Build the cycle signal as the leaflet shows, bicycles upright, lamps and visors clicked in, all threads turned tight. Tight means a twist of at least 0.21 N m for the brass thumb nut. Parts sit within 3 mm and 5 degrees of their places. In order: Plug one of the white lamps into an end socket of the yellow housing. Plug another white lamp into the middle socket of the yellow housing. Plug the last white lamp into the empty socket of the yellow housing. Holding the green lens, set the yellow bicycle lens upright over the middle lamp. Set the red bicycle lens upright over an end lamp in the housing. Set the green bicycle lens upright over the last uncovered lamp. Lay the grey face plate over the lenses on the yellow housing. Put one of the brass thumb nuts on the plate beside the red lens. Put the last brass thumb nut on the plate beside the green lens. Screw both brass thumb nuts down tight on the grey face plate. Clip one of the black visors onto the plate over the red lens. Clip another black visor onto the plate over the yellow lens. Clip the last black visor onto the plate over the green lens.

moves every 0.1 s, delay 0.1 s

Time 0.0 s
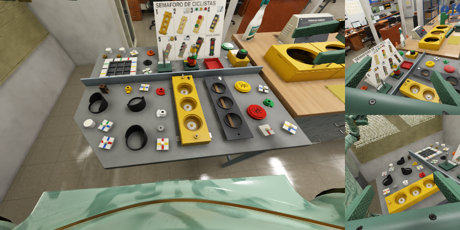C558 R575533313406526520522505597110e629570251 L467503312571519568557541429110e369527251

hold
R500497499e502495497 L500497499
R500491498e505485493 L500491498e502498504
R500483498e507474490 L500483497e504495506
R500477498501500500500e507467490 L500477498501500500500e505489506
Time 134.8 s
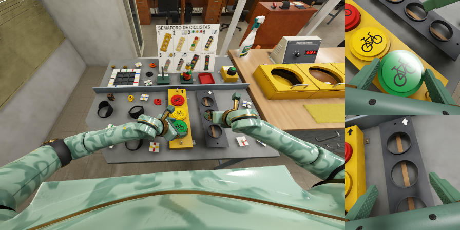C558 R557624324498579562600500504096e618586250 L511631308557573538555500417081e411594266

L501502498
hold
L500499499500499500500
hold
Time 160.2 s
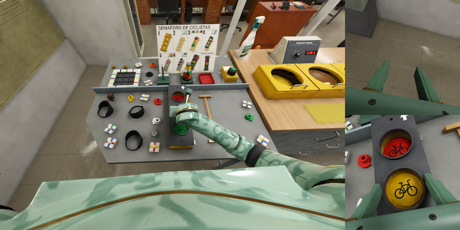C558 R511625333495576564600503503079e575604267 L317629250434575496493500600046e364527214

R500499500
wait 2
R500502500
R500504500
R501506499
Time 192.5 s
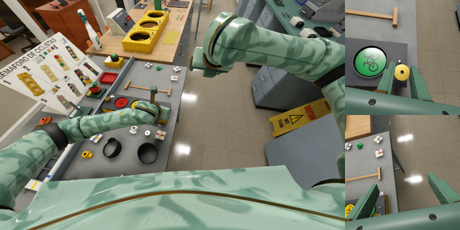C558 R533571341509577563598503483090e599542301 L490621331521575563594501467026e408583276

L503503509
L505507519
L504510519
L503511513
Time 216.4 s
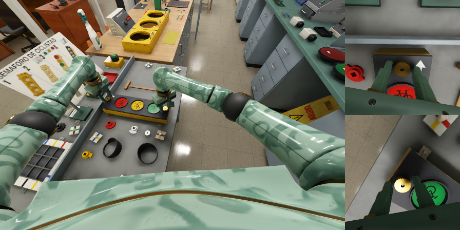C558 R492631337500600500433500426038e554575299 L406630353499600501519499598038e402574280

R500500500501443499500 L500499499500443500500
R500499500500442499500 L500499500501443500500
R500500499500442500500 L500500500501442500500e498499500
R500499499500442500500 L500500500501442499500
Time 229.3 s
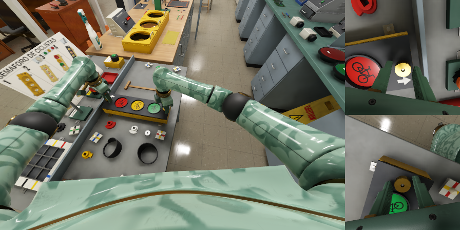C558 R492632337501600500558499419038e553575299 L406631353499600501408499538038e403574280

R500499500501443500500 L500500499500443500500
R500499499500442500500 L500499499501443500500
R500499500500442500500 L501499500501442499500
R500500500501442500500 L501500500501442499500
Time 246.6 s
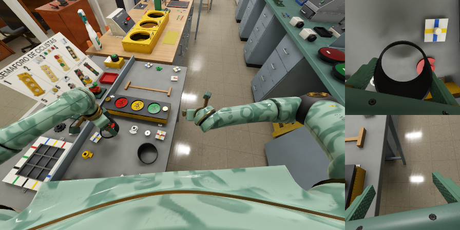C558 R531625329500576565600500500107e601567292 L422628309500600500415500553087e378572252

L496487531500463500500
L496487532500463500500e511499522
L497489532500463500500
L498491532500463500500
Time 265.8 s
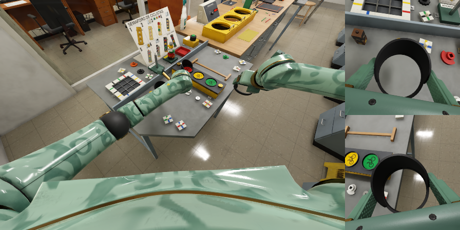C558 R589593346523577560593500463087e631540267 L485619360456574551575500566087e455582286

R504497500
R500499500501500500500
hold
hold
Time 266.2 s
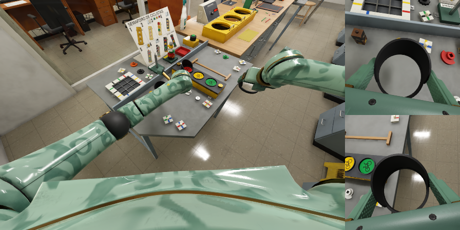C558 R591592346524577560593500462087e632540266 L485620360456574550575500566087e455582285

hold
B502496500
B506490500
B510482500
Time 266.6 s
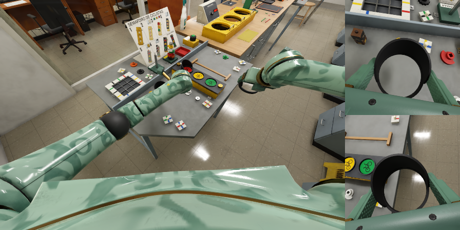C558 R591591346525576560593500462087e633540267 L486619361456574551575500566087e455582286

B514475500
B518469500
L501500500 B521464500
B523459501
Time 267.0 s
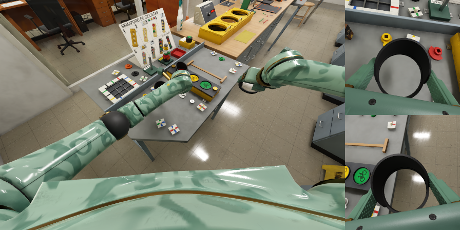C558 R591591346524576560593500462087e632540266 L485620360456574551575500566087e455582286

B525455501
B527452500
B528450500
B529450500
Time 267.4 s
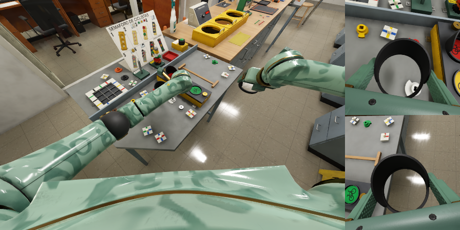C558 R591592346524577560593500462087e632540266 L485620360456574551575500566087e455582286

B528451500
B527453500
B525456501
B522461501
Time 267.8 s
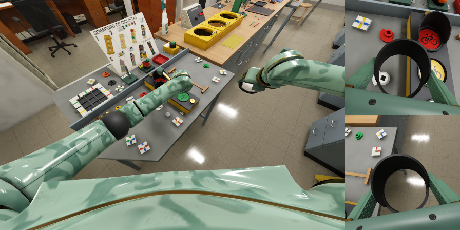C558 R591592346524577560593500462087e631540266 L485620360455574550575500566087e454582285

B519466500
B516472500
B513478500
B508485500
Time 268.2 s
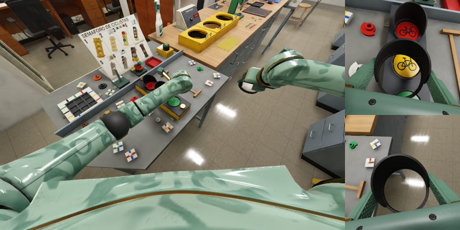C558 R591592346524577560593500462087e631540266 L485620360455574550575500566087e454581285

B504492500
hold
hold
hold
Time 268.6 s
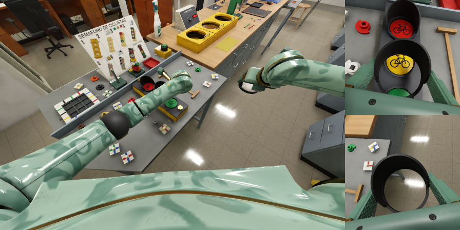C558 R591592346524576560593500462087e632540266 L485620360456574551575500566087e455582286

hold
hold
hold
hold
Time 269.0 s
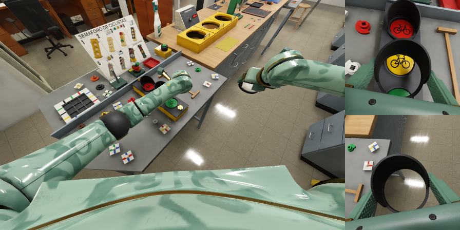C558 R591592346524577560593500462087e632540266 L485620360456574550575500566087e455582285

L492505508
L485511516
L483514517
L486515513499500500500
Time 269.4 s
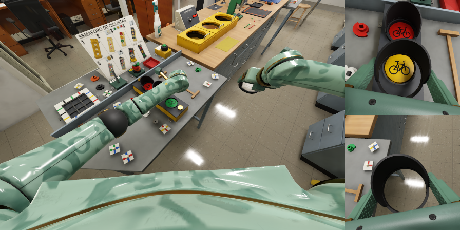C558 R591592346524577560593500462087e632540266 L481624365455574550575500566087e453579287

L493515507
L499515502
L500514499
L500512499
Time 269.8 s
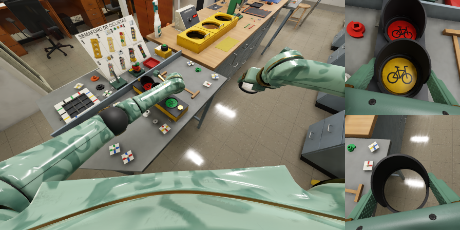C558 R591592346524576560593500462087e632540266 L479629368455574550575501566087e454579288

L500515499
L499519499
L499520500
hold
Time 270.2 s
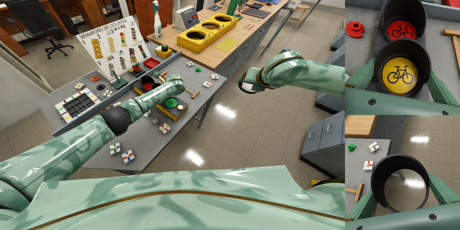C558 R591591346524576560593500462087e632540268 L479630369454572552575500566087e455579289

L499519499497499498500
hold
hold
L500514499
L500509499
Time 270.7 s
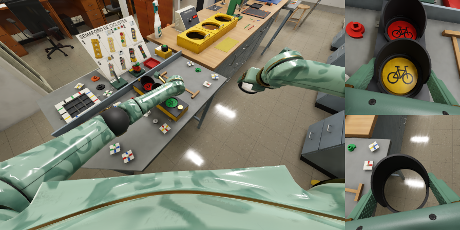C558 R591591346524576560593500462087e632540268 L479630369454572552575500566087e455579289

L500504499
L500499499
hold
L500498500
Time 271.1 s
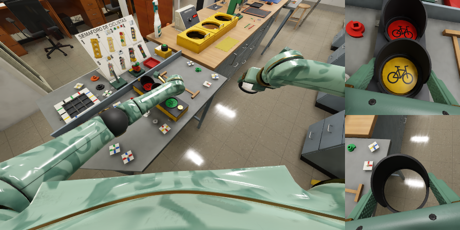C558 R591592346524577560593500462087e632540266 L479630367455573551575500566087e454579287

hold
hold
L500500500500500500500
hold
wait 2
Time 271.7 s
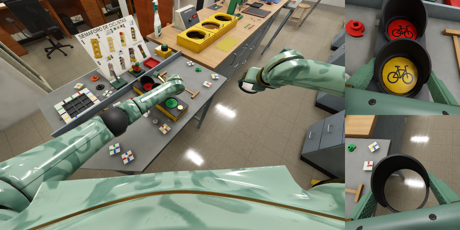C558 R591592346524576560593500462087e632540266 L479630367455574551575500566087e454579287

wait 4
L500500500500500500512
hold
hold
hold
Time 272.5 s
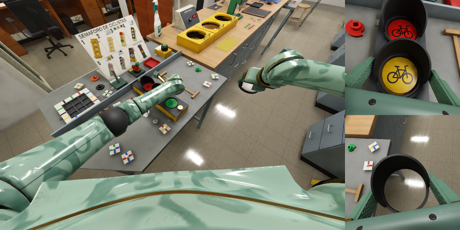C558 R591592346524577560593500462087e632540266 L479630367455574551575500566099e454579287

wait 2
R488504499499496500500 L500486499499500500500
R474508499498492500500 L499472499
R461512499497488500500 L493466497499500500500
R452515498496485501500 L484468493499501500500
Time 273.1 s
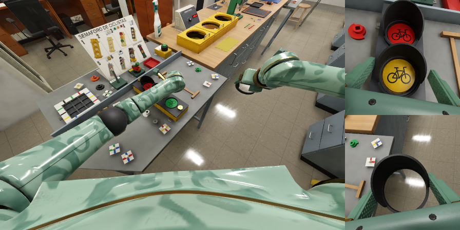C558 R584594346520578560595499469087e629542271 L478622367455574550575500566099e451579288

R447517498496484501500 L470476487499502500500
R446517498497483501500 L457484482500503500500
R446517498498483501500 L449490479500503500500
R447516497499483501500 L447492479499503500500
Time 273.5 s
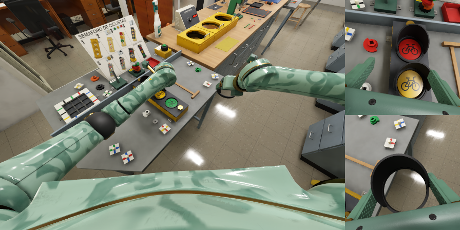C558 R562601345505581558600499493087e621546281 L465613361458575551577500563099e434587283

R447516497500483501500e477510523 L448492478499503500500
R447516498501482502500 L448492478499503500500
R447515498501482502500 L448492478499503500500e449500477
R447516498501483501500 L448492478499503499500e449495475
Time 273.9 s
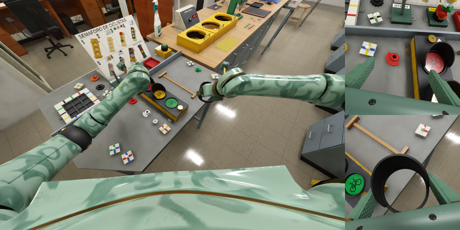C558 R540609345489581558598500518087e611551291 L443609352461575553580500559099e413590273

R447516498503483501500 L448492478499503499500
R447515498504483502500 L448492478499503500500
R449515497504484502500 L448492478499503500500
R453513498504485502500 L449491478499503500500
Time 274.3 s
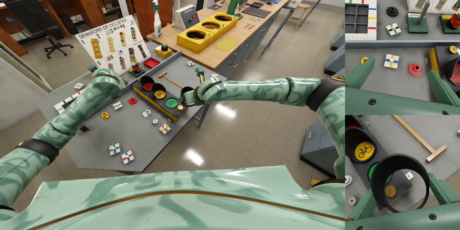C558 R517616344474579556591500542087e598558297 L422606343464576554583500555099e393585260

R462511498503488502500 L450491479499503500500
R474507499503492501500 L453492480500503500500
R487503500502496501500 L463493484500503500500
L474495488
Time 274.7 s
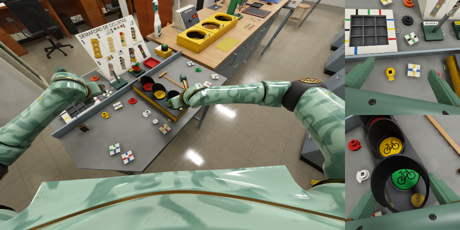C558 R503620344464576554583500555087e591562300 L401603335467576556586500551099e376573246

L487497494
hold
L499500500500500500500
hold
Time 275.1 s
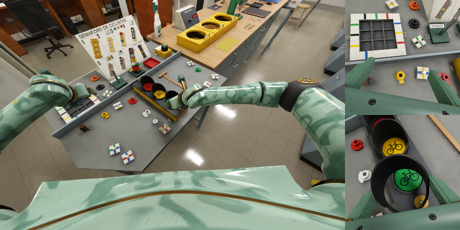C558 R502620344464576554583500556087e591562300 L396602332468576556586500550099e374570243

hold
R498505508500499500500
R496511516
R495515520500499500500
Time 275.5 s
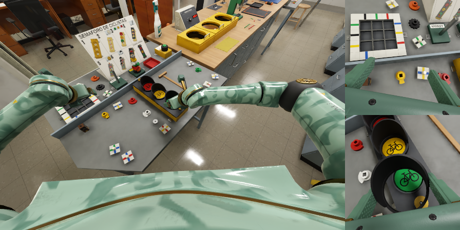C558 R502622347463576554583500556087e589562300 L396602332468576556587500550099e373570243

R495516519500499500500
R496515512500499500500
R499514505
R500513501
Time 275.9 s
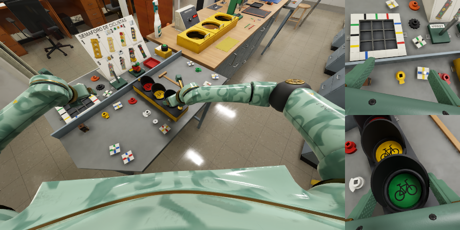C558 R500629353463576553582500557087e585564301 L396602332468576556586500550099e374570243

R501513501
R501514501
R501518502
R501521502
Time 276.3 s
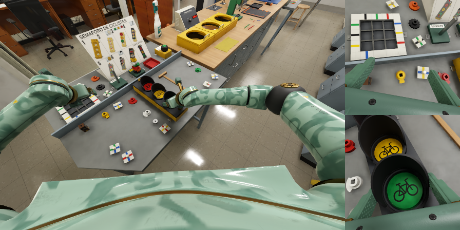C558 R500631354462574555582499558087e584567301 L396602333467576556586500550099e373571244

R501525502
R501526502
hold
R500501502500500500500 L500501502
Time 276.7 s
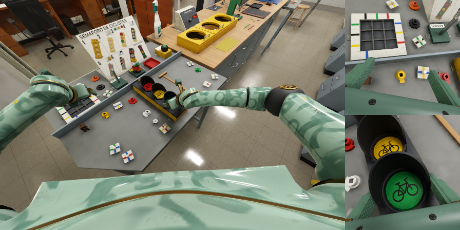C558 R500632353461574555581499558087e584567301 L396602333468576556587500550099e373571243

hold
hold
hold
hold
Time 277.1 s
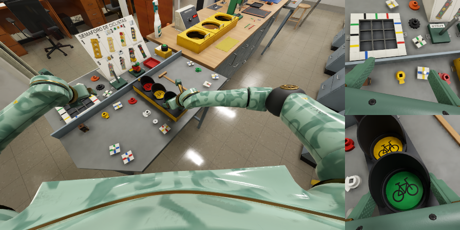C558 R500632353461574555581499558087e585567300 L396602333468576556587500550099e373570243

R501501504498500499500
R502500505496501499500
hold
hold
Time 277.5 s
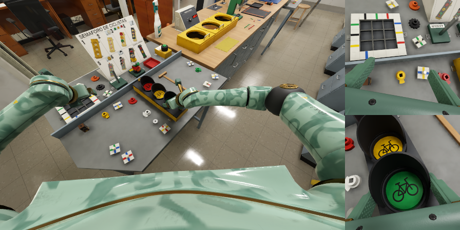C558 R500632353462575554581499559087e584566301 L396602333468576556586500550099e374570243

hold
R500500501500500500500
hold
hold
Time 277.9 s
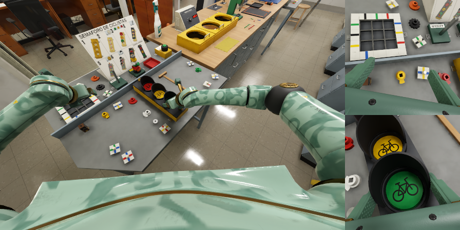C558 R500632353462576553581499559087e584566300 L396602332468576556587500550099e374570243

hold
R500500500
hold
hold
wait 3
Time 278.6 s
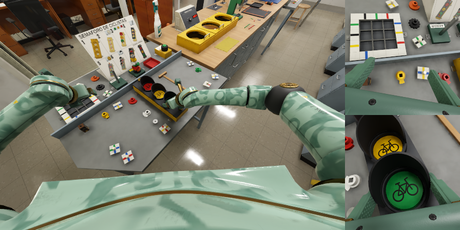C558 R500632353462576553581499559087e584566300 L396602332468576556587500550099e374570243

hold
hold
R500500500500500500512
hold
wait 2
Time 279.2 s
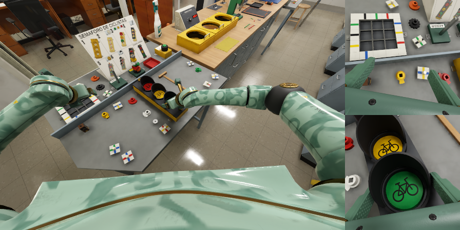C558 R500632353462576553581499559099e584566300 L396602332468576556587500550099e374570243

R501489502499501500500
R502478504
R502468503499501500500
R502465499
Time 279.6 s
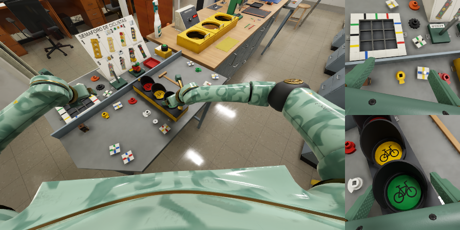C558 R500624354463576553582500558099e586561302 L396602332468576556587500550099e374570242

R504465492
R508467484
R514470474
R518472466
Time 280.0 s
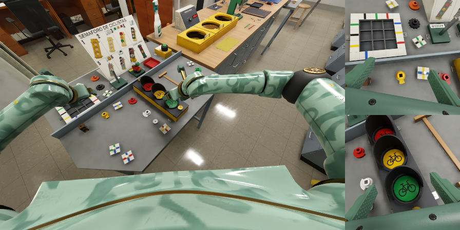C558 R504610347463576553582500557099e593554302 L396602332468576556587500550099e374570242

R518474464
R517477466
R513482474
R509488482
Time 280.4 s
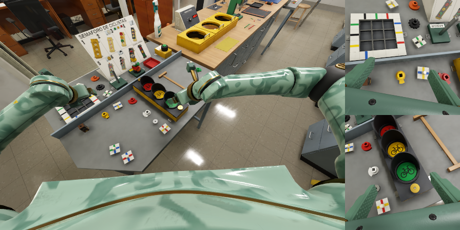C558 R510600334463576553582500557099e602549298 L396602332468576556587500550099e374570243

R505494490
hold
hold
hold
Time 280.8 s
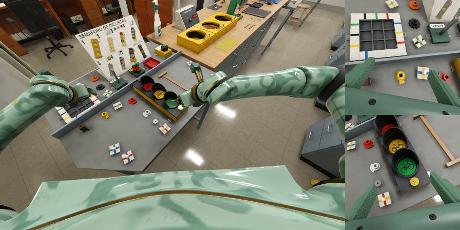C558 R512599332463576553582500557099e603548297 L396602332468576556586500550099e374570243

hold
hold
R500499500
hold
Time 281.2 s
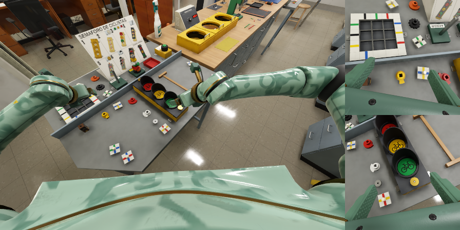C558 R512599332463576553582500557099e603548297 L396602332468576556587500550099e374570243

hold
hold
hold
hold
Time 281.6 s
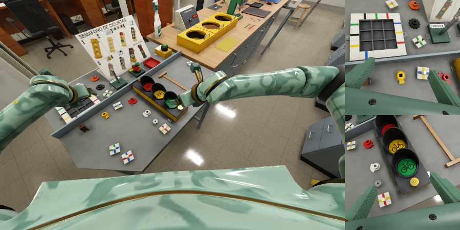C558 R512599332463576553582500557099e603548297 L396602332468576556587500550099e374570243

done
